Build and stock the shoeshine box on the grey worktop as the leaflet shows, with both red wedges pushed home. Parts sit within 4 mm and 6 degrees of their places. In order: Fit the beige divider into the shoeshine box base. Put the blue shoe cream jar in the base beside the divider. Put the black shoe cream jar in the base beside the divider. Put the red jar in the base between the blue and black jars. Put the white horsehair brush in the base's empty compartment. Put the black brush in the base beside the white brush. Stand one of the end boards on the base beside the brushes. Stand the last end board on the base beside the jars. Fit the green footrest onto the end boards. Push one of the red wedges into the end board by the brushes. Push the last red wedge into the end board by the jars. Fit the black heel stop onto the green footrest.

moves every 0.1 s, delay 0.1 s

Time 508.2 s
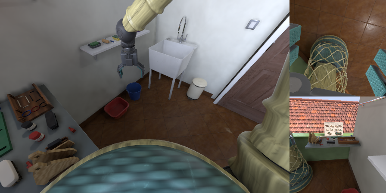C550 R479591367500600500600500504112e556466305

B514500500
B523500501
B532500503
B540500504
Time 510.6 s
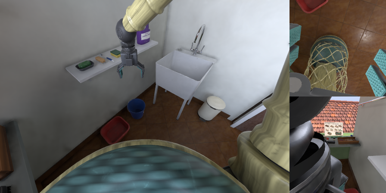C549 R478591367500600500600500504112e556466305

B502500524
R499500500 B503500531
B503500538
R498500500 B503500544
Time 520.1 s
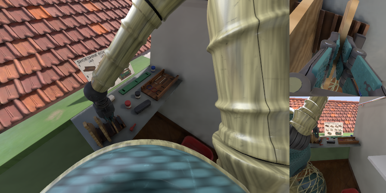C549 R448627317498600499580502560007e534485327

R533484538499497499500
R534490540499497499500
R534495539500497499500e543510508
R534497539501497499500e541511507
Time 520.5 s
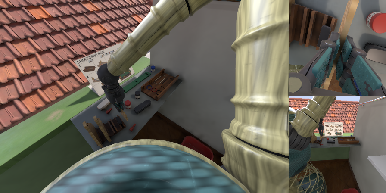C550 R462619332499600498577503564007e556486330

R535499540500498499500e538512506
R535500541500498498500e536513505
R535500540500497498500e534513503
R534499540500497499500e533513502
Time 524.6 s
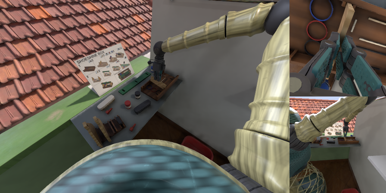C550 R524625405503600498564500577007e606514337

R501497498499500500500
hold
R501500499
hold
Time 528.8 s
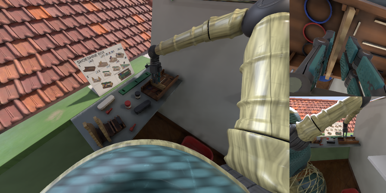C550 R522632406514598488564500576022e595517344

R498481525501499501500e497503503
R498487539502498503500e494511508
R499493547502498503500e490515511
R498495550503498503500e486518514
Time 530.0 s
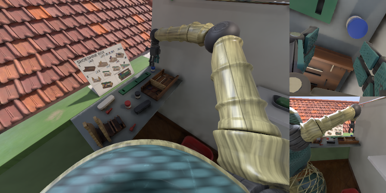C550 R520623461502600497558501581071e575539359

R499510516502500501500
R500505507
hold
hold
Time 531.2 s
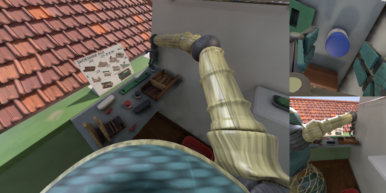C550 R520636470500600499558500582071e568551363

R500505500
hold
R500500500
R500500500500500500463
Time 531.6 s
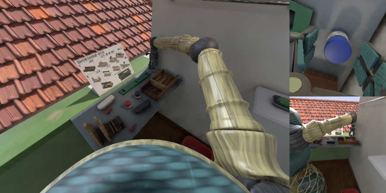C550 R520639470500600500558500582071e568552363

hold
hold
hold
hold
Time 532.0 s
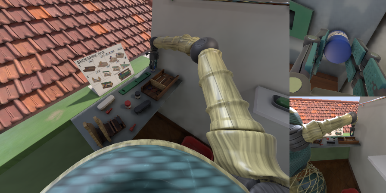C550 R520639470500600500558500582041e568552363

hold
hold
R500500499500500500504
hold
hold
R500500500
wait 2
R499490498
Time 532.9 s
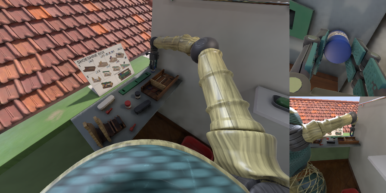C550 R520639469500600499558500582041e568552363

R499480494
R496472480e519473491
R493471465500501500500e528464487
R493473457500502500500e530460483
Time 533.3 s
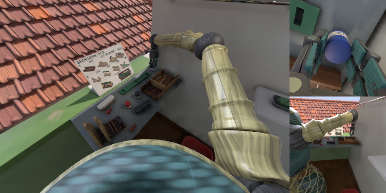C550 R519632465500600500558500582041e572546361

R492478453e528463482
R491482452499501500500e525468482
R491482452499502500500e521469482
R491481451e519470481
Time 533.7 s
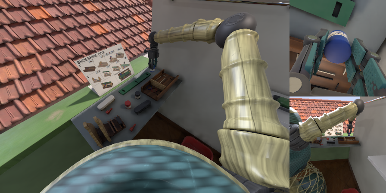C550 R515623446501600501560499580041e584529353

R491480451499502500500e517472481
R491481451e516473481
R491482451498502500500e514474481
R492484452e512476481
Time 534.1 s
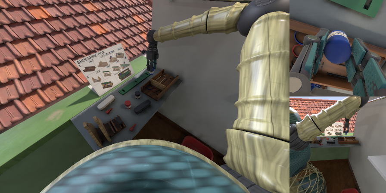C550 R512615424501600501562499579041e592516345

R492490454499502500500e510480483
R493506463e507491491
R495524474
R497537488
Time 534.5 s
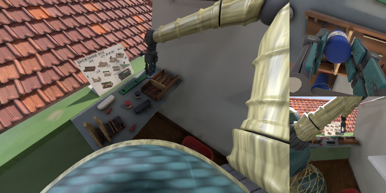C549 R509612405501600500564499577041e596508338

R498541496e496516512
R499532498
R500520499
R500508499
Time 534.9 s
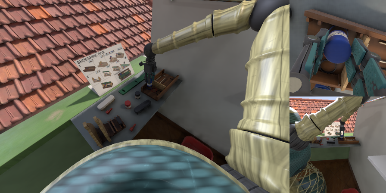C550 R508628402501600499564500577041e595513342

hold
hold
hold
hold
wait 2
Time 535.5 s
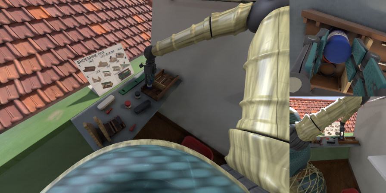C550 R508630402501600500564500577041e594514342

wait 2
R499502500
R499506501
R500508501
R500508500
R500507499
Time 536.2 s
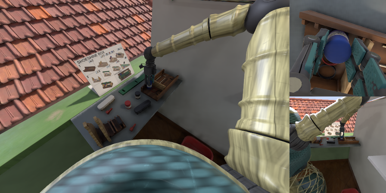C550 R508632402501600499564500577041e594515343

R500506499
R500504500
hold
hold
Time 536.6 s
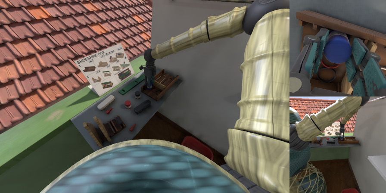C550 R508635402501600500564500577041e593516344

hold
R499499499500500501510
R499499500500500501509
hold
R500500500
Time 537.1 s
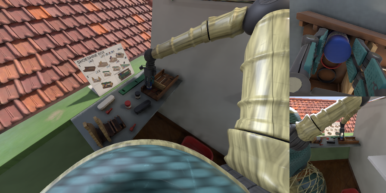C550 R508635402500600500564500577050e593516344

hold
hold
R500492499
R499484499e503494496
R494478494e502491494
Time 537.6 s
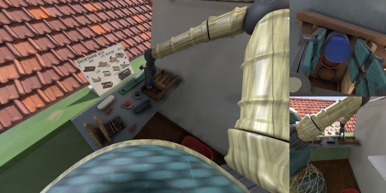C550 R508634402500600499564500577050e594515343

R488477488500499500500e498487493
R478480479500498500500e491485494
R470486470500497500500e485485496
R467492466500497500500e481487498
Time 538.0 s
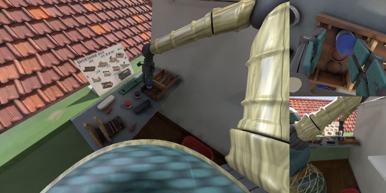C550 R502625397500600500563500578050e592510341

R467496466500497500521e480489500
R469502468500497500500e479493502
R473505473500497500500
R482508482
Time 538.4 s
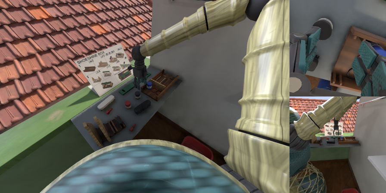C550 R488623382501600500559499581071e584505341

R491509491
R497507496
hold
hold
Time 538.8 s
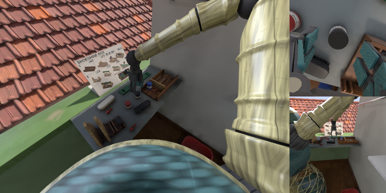C550 R483627377501600500558499581071e578504342

R500499500500499500500
hold
hold
R500509501
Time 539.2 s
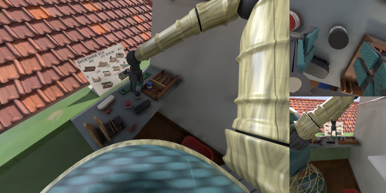C550 R483626377501600500557500582071e579504342

R501518501
R501523501e497512508
R500523500
R500519499
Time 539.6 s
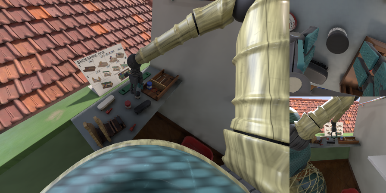C550 R484633377501600500557500582071e577507344

R500512500
R500505500
R500501500
hold
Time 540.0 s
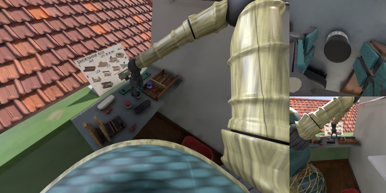C550 R484639377501600500557500582071e576510346

R500500499500500500463
hold
R500500500
hold
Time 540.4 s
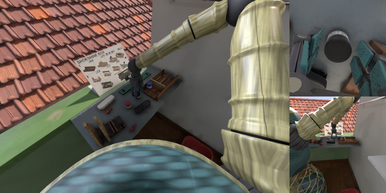C550 R484639377500600500557500582048e576510346

hold
R499500500
hold
hold
R500491500
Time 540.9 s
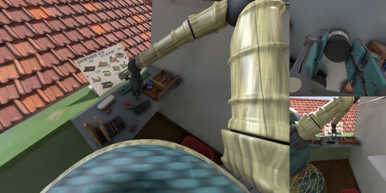C550 R484639377501600500557500582041e575510346

R502480500e510493494
R508468501500501500500e519488489
R517461503e525485484
R529465506500502500500
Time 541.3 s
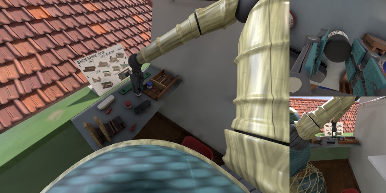C550 R486629378500600500558499582041e580507343

R538475508499502500500
R544483509499502500500e540498483
R546487509500503500500e540500483
R546488509500503499500e538500482
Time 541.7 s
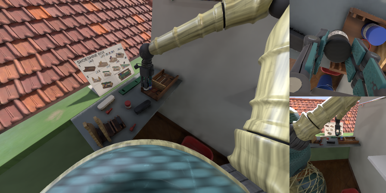C550 R503618381500600500561500580041e596503335

R545489509500503499500e535501482
R541499508e529505486
R534511507500502499500e522509493
R522525505
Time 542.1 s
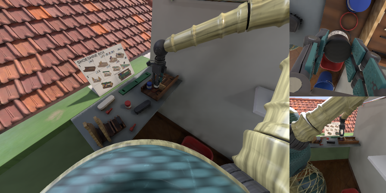C549 R522617385500600500563500577041e611504327

R510533503
R503528501
R500517500
R500507498
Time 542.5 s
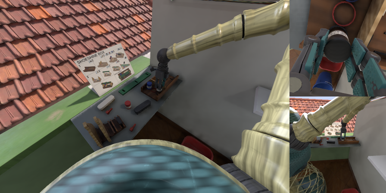C550 R527628386501600500564500577041e614509329

R500502499
hold
hold
hold
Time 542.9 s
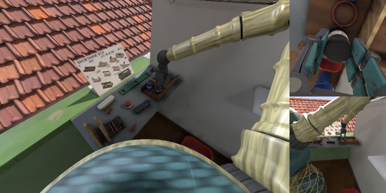C550 R527630386501600500564500577041e613509330

hold
R500503499500500501500e504505500
R500506499501500501500e505506501
R501508499501500501500
R500508499
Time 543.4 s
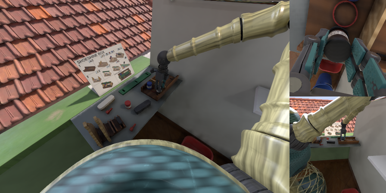C550 R527631386500600500564500577041e614511330

R499508500
R499506500
R500504500
hold
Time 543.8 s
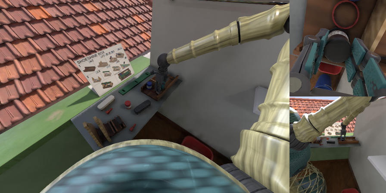C550 R527635386499600501564500577041e614512331

hold
R500499500
hold
hold
hold
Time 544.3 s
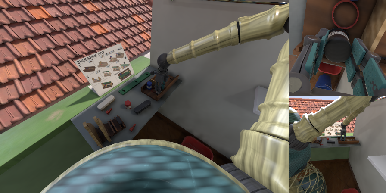C550 R527635386499600501564500577041e614512331

R499500500500500500510
R499500500500500500509
R500501499
hold
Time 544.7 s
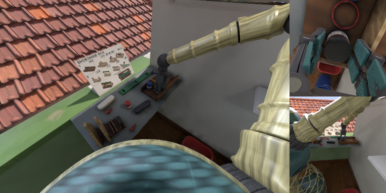C550 R527635386499600501564500577050e613512332

hold
hold
R500491500
R498482499
R488477493
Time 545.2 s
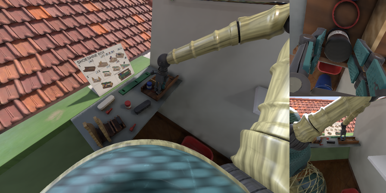C550 R527634385499600501564500577050e614511331

R475478487500499500500e489488499
R462484481e479488504
R455490477500498500500e469487508
R452493475e464487509
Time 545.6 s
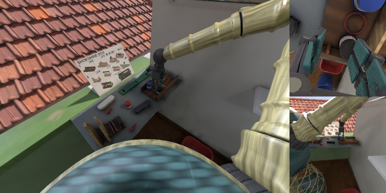C550 R517625381499600501563500577050e609506330

R451494474499498500521e462489510
R451497474499498500500e461491510
R451498474500498500500e459492509
R451499474500498500500e458493508
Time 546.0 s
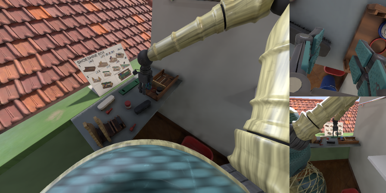C550 R496623369500600500561500579066e592500335

R451500474499498500500e457494508
R453503476499498501500e458497508
R457506478500498501500e461499507
R471508484
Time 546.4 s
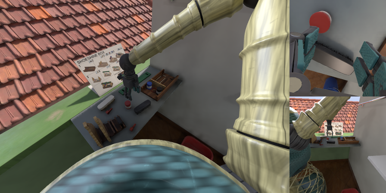C550 R475623358500600500559500581071e572497338

R484509491
R494506496
hold
hold
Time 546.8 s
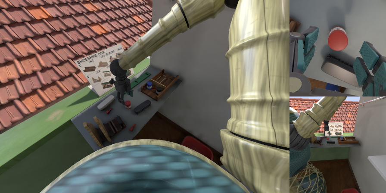C550 R466627353500600500558500582071e562498340

hold
hold
R501509500
R503518499
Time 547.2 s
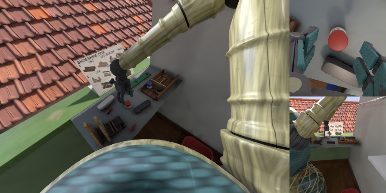C550 R466627353500600500558500582071e563498340

R502523499e494511508
R501523500500499500500
R501519500
R500512500
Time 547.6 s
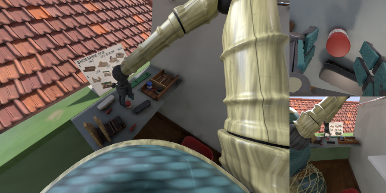C550 R467636353500600500557500582071e560502343

hold
R500501500
R500500500500500500463
hold
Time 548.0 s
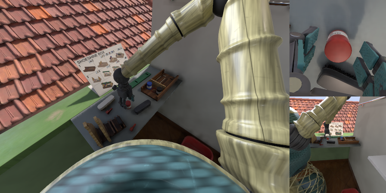C550 R467639353500600500557500582071e558503344

hold
hold
hold
hold
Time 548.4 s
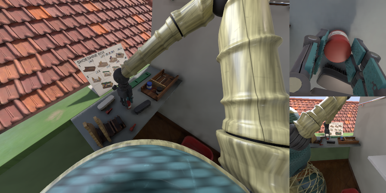C550 R467639353500600500557500582041e558503344

hold
R500500500500500500504
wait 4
R501493501
R505486504
R516482513500501500500e525496495
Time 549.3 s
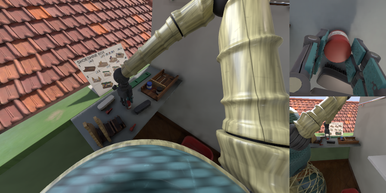C550 R467638353500600500557500582041e559503343

R528482522500502500500e536499495
R535485528500502500500e540501495
R537489530500502500500e538502495
R537492530500502499500e536504495
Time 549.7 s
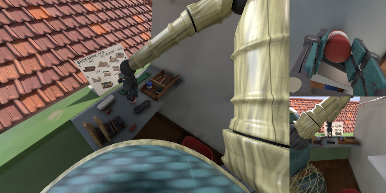C550 R478631362500600500559500581041e573502341

R537493530500502499500e533505494
R538495531e532506494
R538496531500502500500e531507494
R538496531e529508494
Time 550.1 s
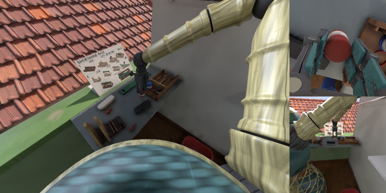C550 R495628375500600499561501579041e589504338

R538498530501502499500e527508495
R535500528501502499500e523509496
R531503525
R521506517500501500500
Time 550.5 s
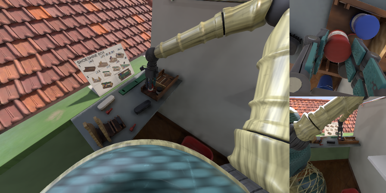C550 R511627389500600500563500577041e601509336

R510507509
R503505503
hold
hold
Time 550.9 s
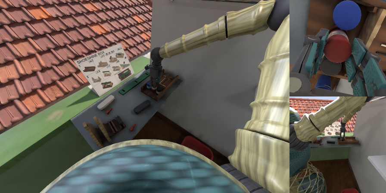C550 R517630394500600500564501577041e604511336

hold
R500499500
hold
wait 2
R499503500501500500500
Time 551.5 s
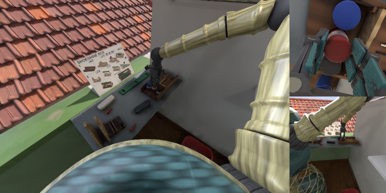C550 R518630394500600500564500577041e604511336

R500507500501500501500
R500509499501500501500
R500509499
R500507499
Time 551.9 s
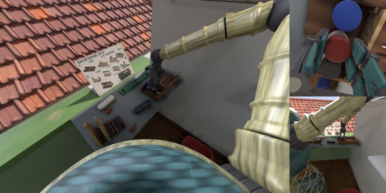C550 R518632394499600501564500577041e604512337

R499506500e502506503
Re502505502
R500501500
hold
